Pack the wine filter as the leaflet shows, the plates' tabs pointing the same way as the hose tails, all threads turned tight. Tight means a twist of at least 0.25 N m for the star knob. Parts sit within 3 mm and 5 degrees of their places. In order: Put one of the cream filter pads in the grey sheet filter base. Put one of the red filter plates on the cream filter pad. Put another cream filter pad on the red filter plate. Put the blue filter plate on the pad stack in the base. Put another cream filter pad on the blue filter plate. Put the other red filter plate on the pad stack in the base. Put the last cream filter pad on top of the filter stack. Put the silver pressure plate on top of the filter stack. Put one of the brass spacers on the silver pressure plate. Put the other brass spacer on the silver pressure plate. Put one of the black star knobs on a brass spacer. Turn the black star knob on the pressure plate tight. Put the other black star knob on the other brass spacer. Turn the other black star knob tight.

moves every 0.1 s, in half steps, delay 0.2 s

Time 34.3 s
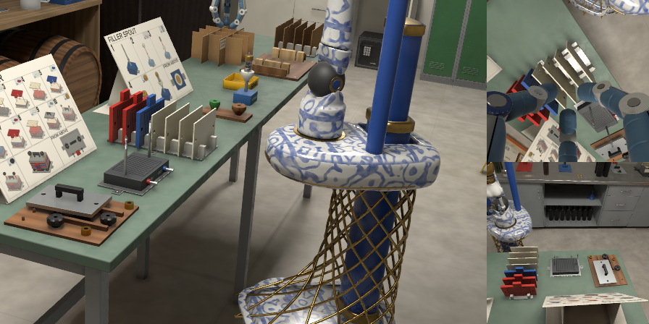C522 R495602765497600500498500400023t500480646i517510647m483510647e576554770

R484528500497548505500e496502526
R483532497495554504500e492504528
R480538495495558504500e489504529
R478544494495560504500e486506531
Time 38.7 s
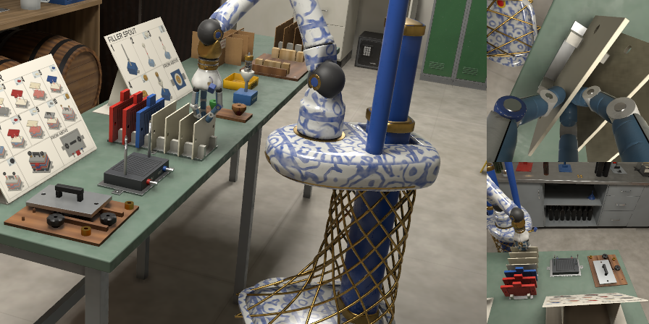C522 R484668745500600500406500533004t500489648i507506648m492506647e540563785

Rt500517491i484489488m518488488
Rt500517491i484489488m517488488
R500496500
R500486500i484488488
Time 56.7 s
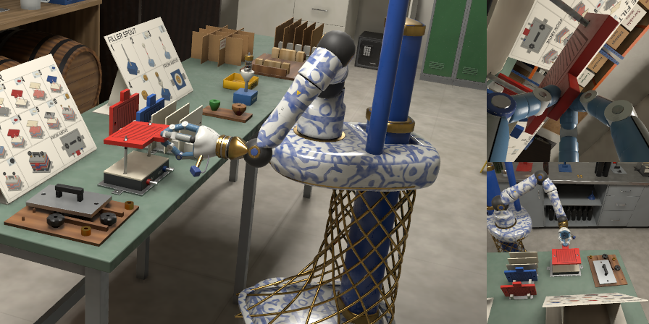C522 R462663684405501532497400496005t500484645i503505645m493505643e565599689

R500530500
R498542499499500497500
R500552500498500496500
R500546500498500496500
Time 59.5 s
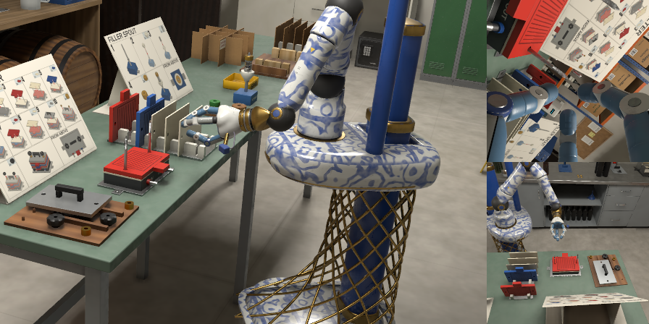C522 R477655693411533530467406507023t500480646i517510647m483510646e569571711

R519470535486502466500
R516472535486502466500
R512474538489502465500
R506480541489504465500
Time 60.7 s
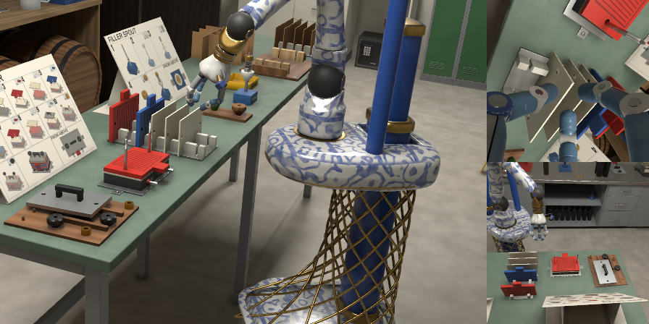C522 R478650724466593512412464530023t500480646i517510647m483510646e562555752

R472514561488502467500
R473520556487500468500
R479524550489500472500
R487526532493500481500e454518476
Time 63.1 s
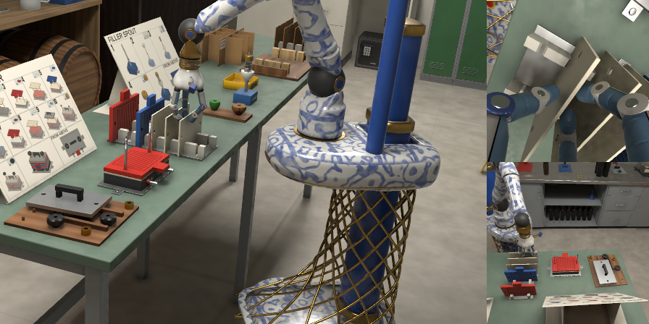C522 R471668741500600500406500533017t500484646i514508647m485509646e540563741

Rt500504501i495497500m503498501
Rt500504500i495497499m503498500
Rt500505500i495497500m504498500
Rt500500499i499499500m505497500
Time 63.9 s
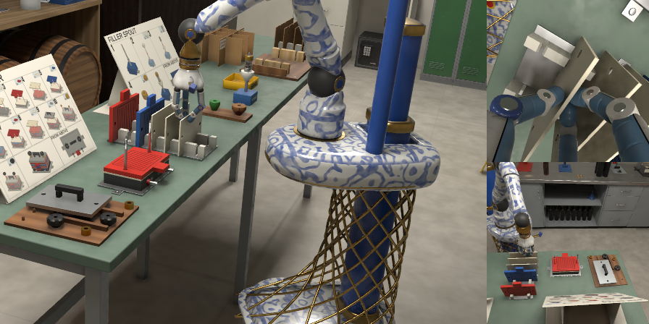C522 R471668741500600500406500533005t500487647i508505647m492505647e540563741

Rt500513494i484491490m513492490
R500498500t500517491i481489486m518489486
R500486500t500515492
R500472500
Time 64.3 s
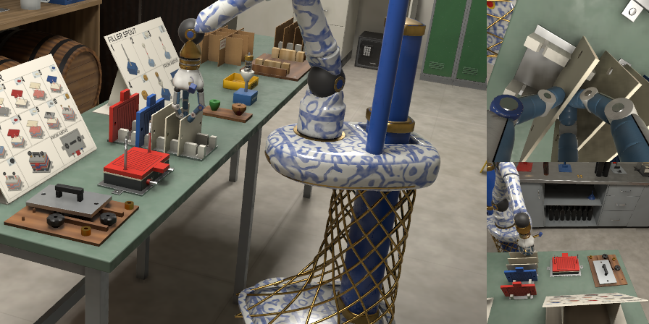C522 R471668741500600500406500533000t500489646i505504646m494504646e540563741

R500454500
R500440500
R500420500
R498406499
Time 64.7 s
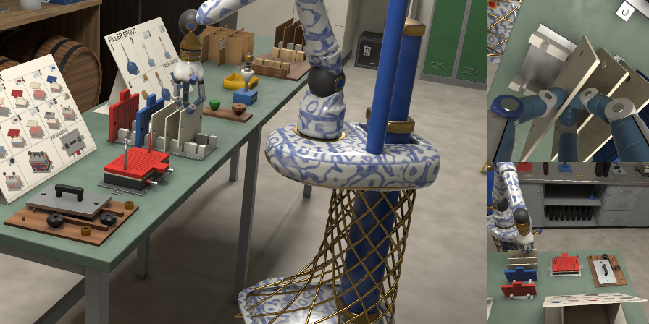C522 R471658741499600500406499533000t500489646i505504646m494504646e545560744

R498396499
R497398493502502501500
R494418475506502513500
R488446458510500525500
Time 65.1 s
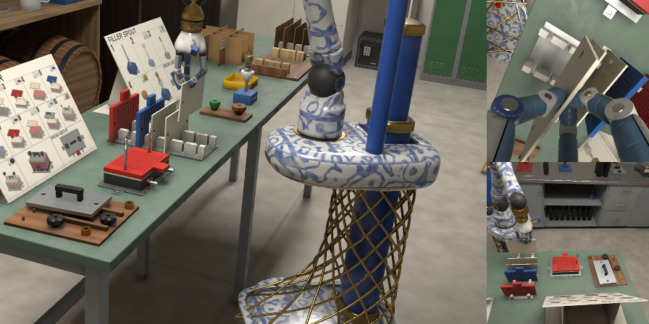C522 R471636740498600500406498533000t500489646i505504646m494504646e551557749

R487474448512500531500
R486496442512500533500
R486504442511500535500
R486506442511498535500
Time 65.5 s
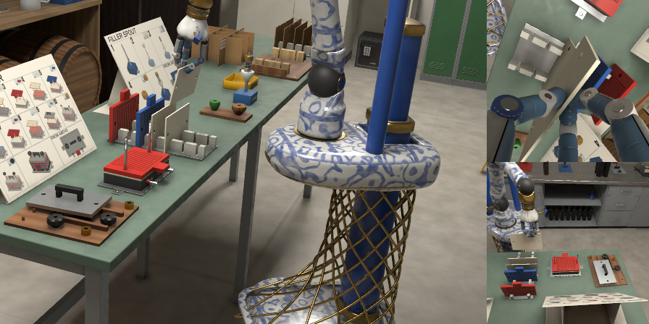C522 R467629730476597508409475533000t500489646i505504645m494504646e558556751

R486508442513498536500
R486510442513500536500
R487512441510500537500
R488516443511498535500
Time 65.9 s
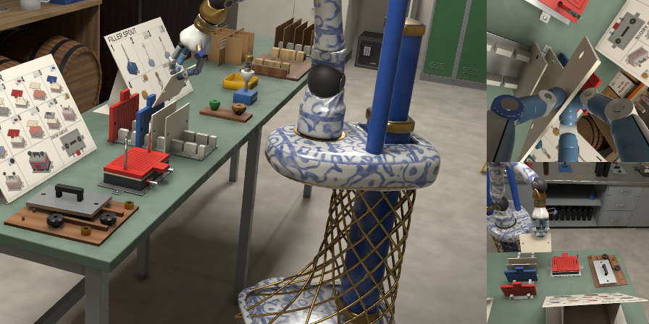C522 R463630717452586517419449529000t500489646i505504645m494504646e560556748

R488522443513498536500
R486526442513500536500
R485532444513500536500e507530415
R485536444513500536500
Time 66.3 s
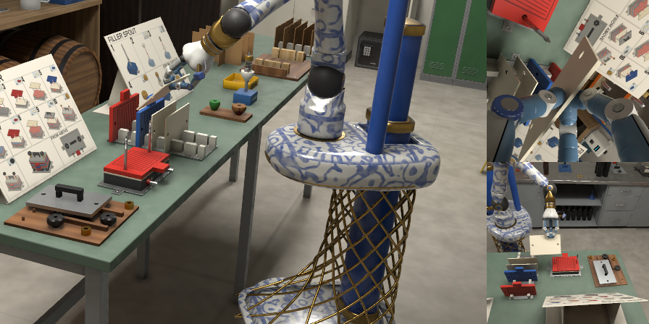C522 R460634705431568524436427524000t500489646i505504645m494504646e560558737

R486536442513500536500
R484538446513500536500
R484538446513498536500
R486538447513498536500
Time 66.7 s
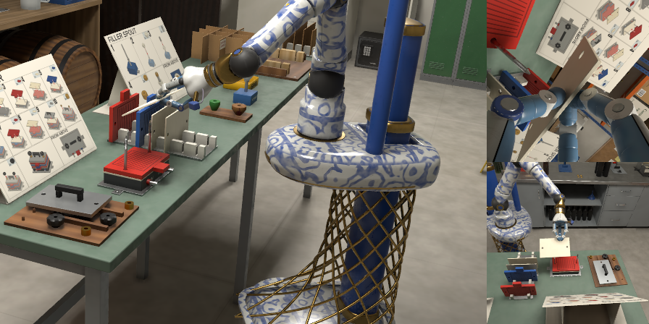C522 R456642692416544530459410516000t500489646i505504645m494504646e563569715

R485540451511500535500
R485540456509500531500
R489536472507500519500
R496530491504500509500
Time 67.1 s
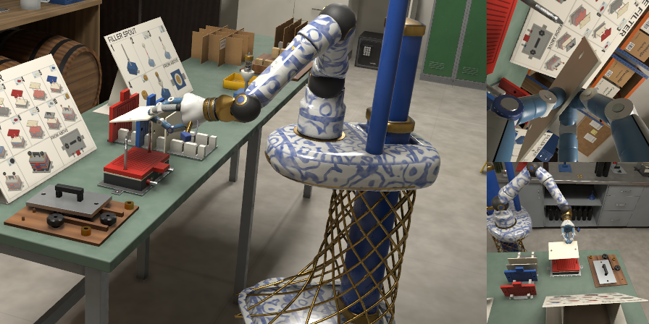C522 R453650680407519533483402508000t500489646i505504645m494504646e565588695

R500516500
R500506500500498500500
hold
hold
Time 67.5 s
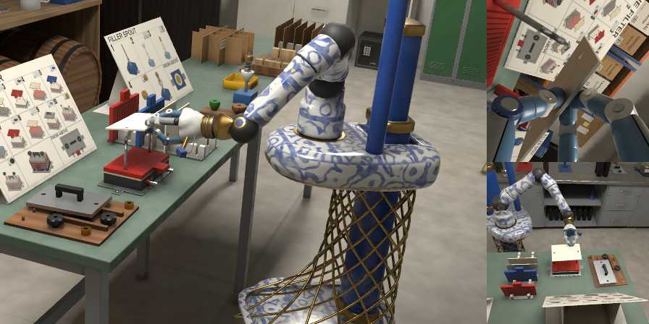C522 R452654679407515533487401507000t500489646i505504645m494504646e565593692

R500500500503500499500
R497504501504502498500
R496508500505502496500
R496510500505502496500
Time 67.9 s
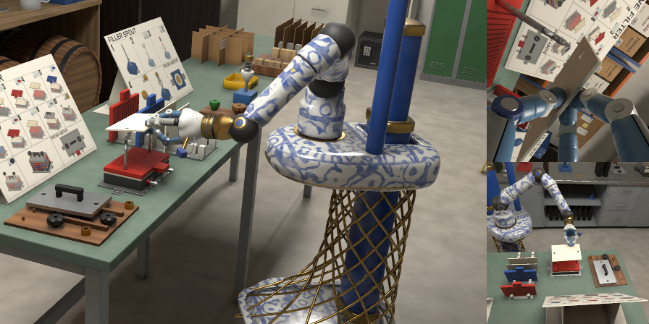C522 R452654679407515533486401506000t500489646i505504645m494504646e564594691

R497512501502502497500
R498514499502500497500
R498520499
R500526500
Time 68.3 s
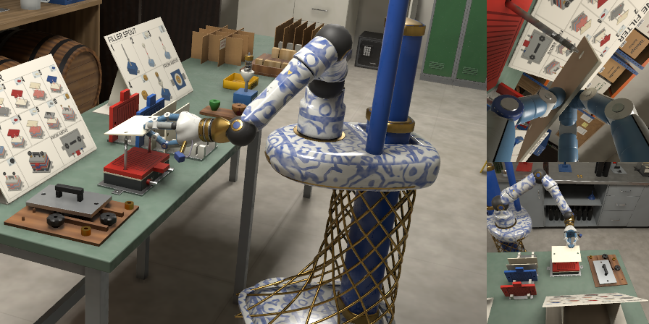C522 R451657679408517535483402503000t500489646i505504645m494504646e563595691

R500526500
R500522500
R500514500
hold
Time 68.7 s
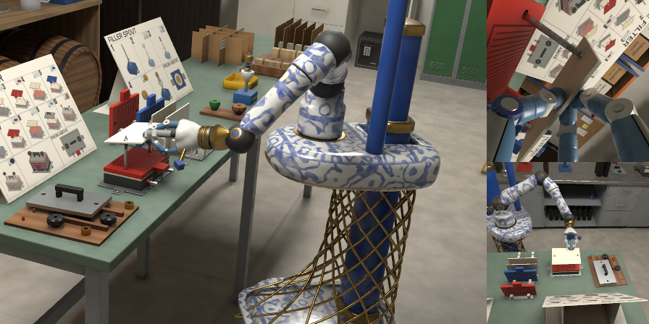C522 R451663679408517535483402503000t500489646i505504645m494504646e562599689

hold
hold
R501502503
R501508503499500502500
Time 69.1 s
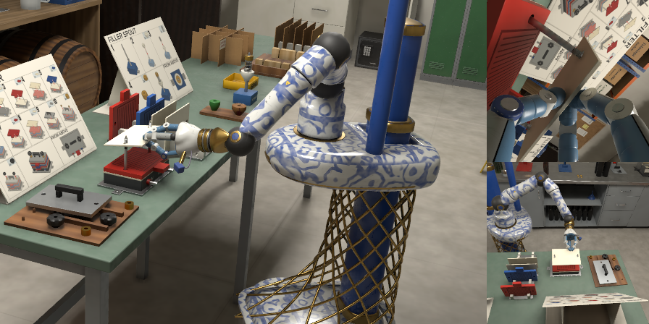C522 R451663679408517535483402503000t500489646i505504645m494504646e562599689

R502518501
R500526500
R500536500
R500542500
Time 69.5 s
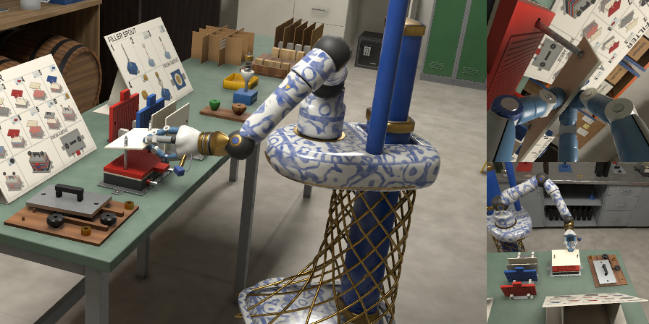C522 R451667679408517534483401503000t500489646i505504645m494504646e562602687

R500538500
R500528500
R500520500
R500514500
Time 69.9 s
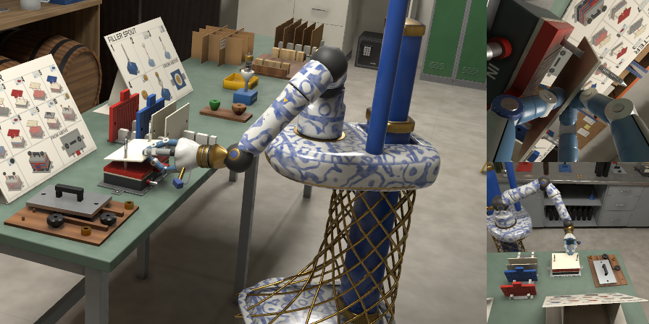C522 R451675679408516535484401503000t500489646i505504645m494504646e561608685

R500506500
hold
hold
R503500499t500507496i491494494m509495494
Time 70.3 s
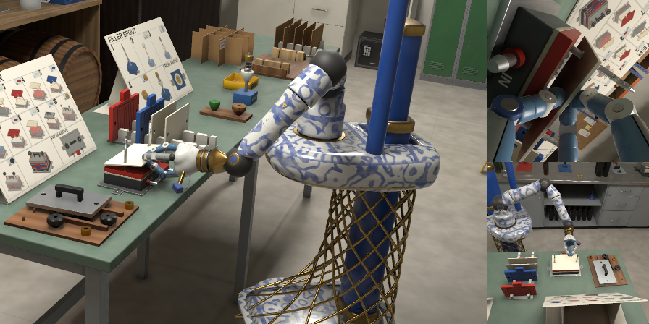C522 R451677679408517535483401503000t500489646i505504645m494504646e561610684

Rt500501500i499500500m501500500
R503500499t500499500i501500500m499500500
R507498497t500499500i501501500m499501500
R515498495t500498499i502500499m498500499
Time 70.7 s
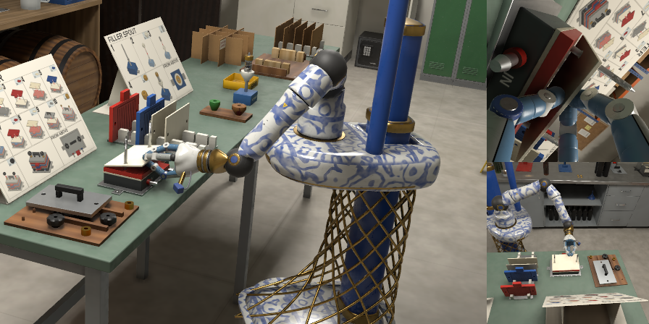C522 R452677679408517534483401503003t500487647i506505646m493505647e561610684

R524496491t500498499i502501499m498501499
R529492492t500491500i510505500m491505500
R527486493t500489501i512506501m489507501
R524466503t500492501m490506501
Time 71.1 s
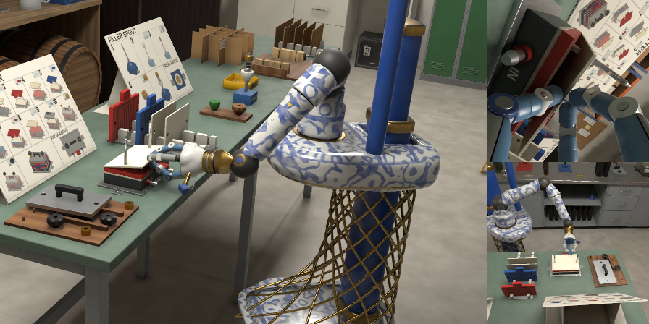C522 R457676677408517534483401503011t500483646i510507645m490506646e564608684

R518442513t500498500i506503501
R515426525499502495500
R510420537496502488500
R502434550492502479500
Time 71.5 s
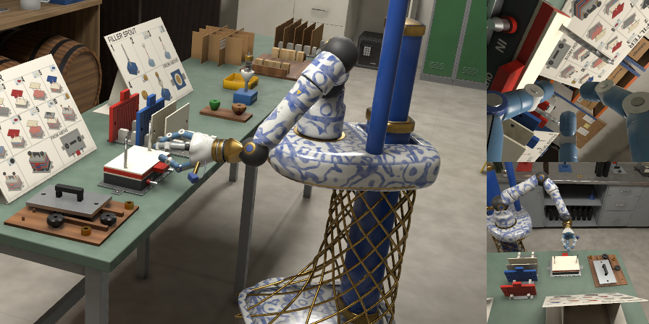C522 R461665680408519534481402504030t500476647i520512647m480512647e568597689

R495454562487502471500
R489468564487502468500
R488472563488500467500
R488474563488500467500
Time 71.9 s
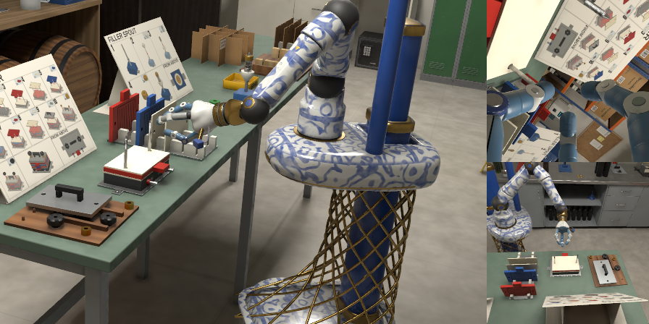C522 R460654692414539532463408512031t500476647i520512647m480512647e565576706

R489474564488502467500
R488474563488502467500
R484476565488502467500
R483480567488502467500
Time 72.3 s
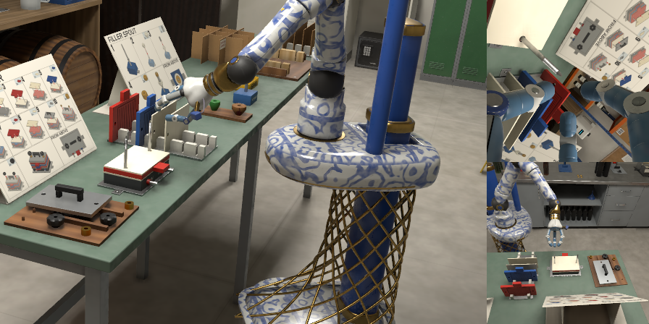C522 R458649706427562528441422519031t500476647i520512647m480512647e559563726

R482484568488500467500
R480488572488500467500
R476492574488500467500
R475498576488500467500
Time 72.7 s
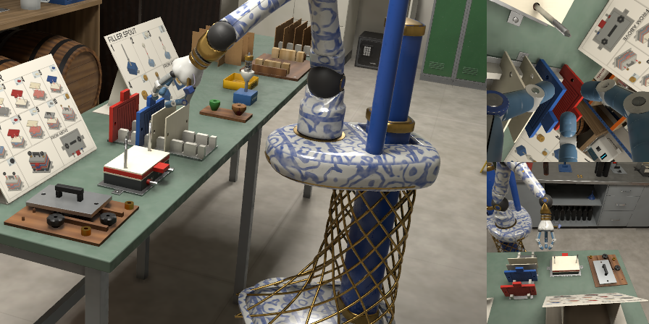C522 R454646721446581521423442526031t500476647i520512647m480512647e554559740

R474500578488502467500
R474502578488502467500
R474504578486500466500
R473504579485500467500
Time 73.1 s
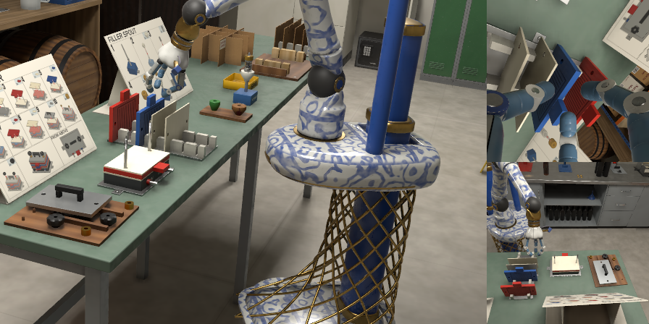C522 R449646738468594513412466531031t500476647i520512647m480512647e544560746

R472506577487500468500
R475510571488500469500
R479516562490500475500
R488522539495500485500
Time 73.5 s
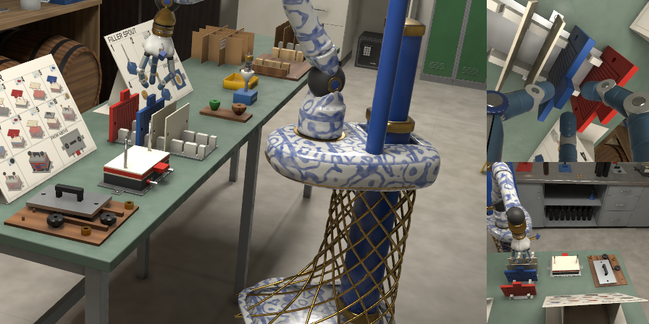C522 R444647754492600502406492533031t500476647i520512647m480512647e528567751

R495524516499500495500
R501514503
R502504501500500500500
hold
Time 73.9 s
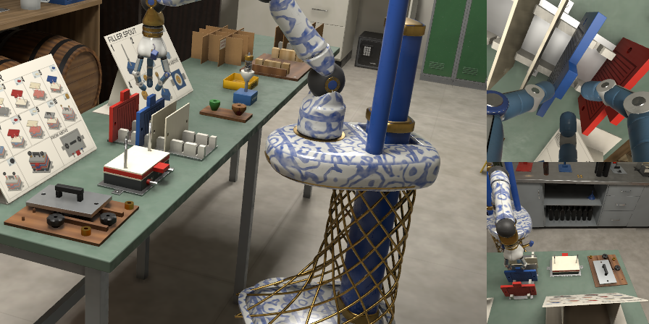C522 R442652759500600500406500533031t500476647i520512647m480512647e521571753

hold
hold
hold
R498508499
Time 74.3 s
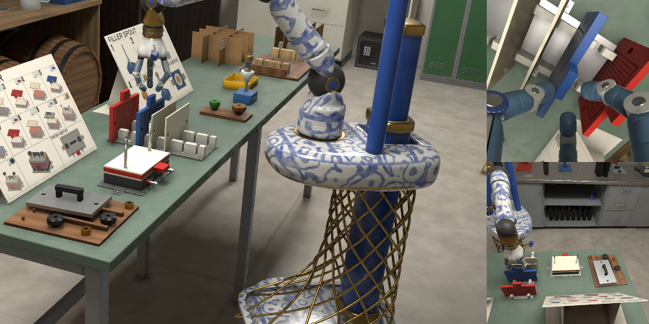C522 R442652760500600500406500533031t500476647i520512647m480512647e521571753

R498518499
R500526500
R500528500
R500526500
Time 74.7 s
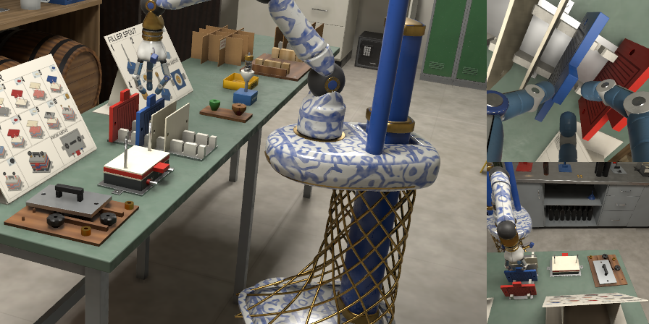C522 R442655759500600500406500533031t500476647i520512647m480512647e520572753

R500522500
hold
R500502500
hold
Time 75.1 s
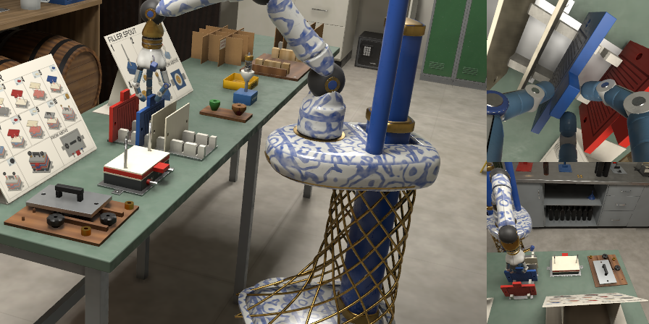C522 R442660759500600500406500533031t500476647i520512647m480512647e519573752

hold
Rt500505500i496497500m505497500
hold
Rt500505500i495497500m505497500
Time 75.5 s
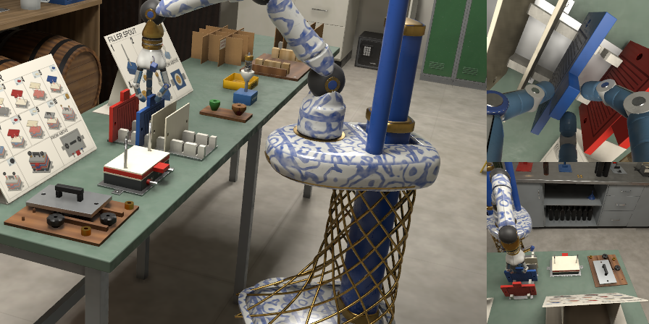C522 R442660759500600500406500533029t500478647i519511647m480512647e519573752

Rt500505500i495497500m505497500
Rt500505500i495497500m505497500
Rt500500499i495497500m505497500
Rt500499499i494496499m500499499
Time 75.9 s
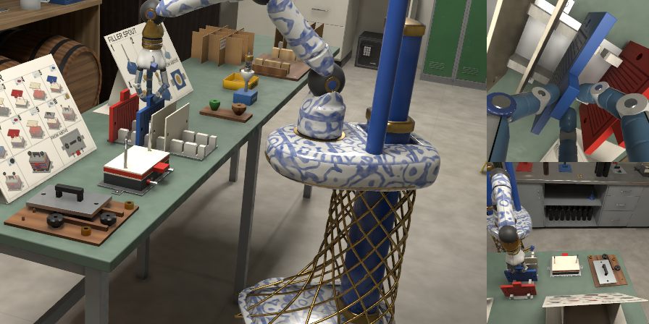C522 R442660759500600500406500533017t500483647i514508647m486509647e519573752

Ri494496499
Ri494496499m499500499
Rt500501500i494496499
Ri496497499
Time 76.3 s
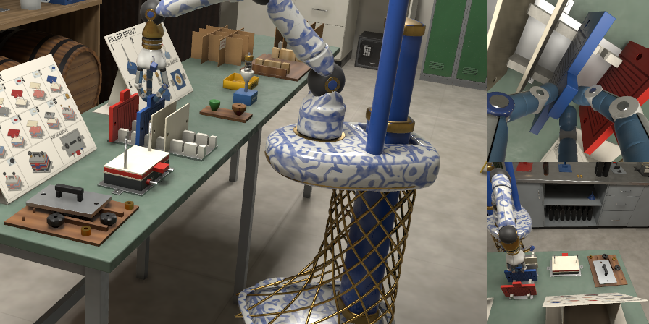C522 R442660759500600500406500533014t500481647i509506648m487508647e519573752

Rt500513495i486490490m514492492
Rt500524487i474483477m527484480
Rt500531480i468479466m532481471
R500492500t500530480i470479469
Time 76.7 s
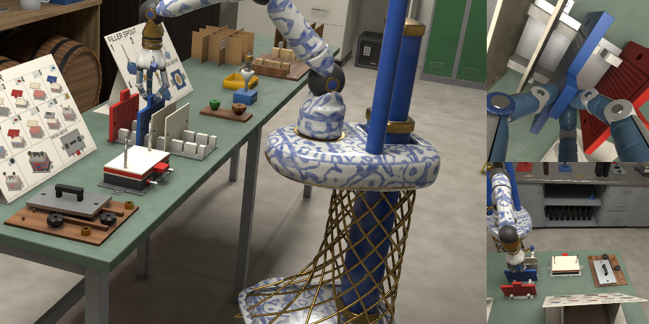C522 R442660759500600500406500533006t500482647i504505646m493505644e519573752

R500480500t500530480i470479469m529482473
R500464500t500529481i469479467
R500448500
R502432497501500503500
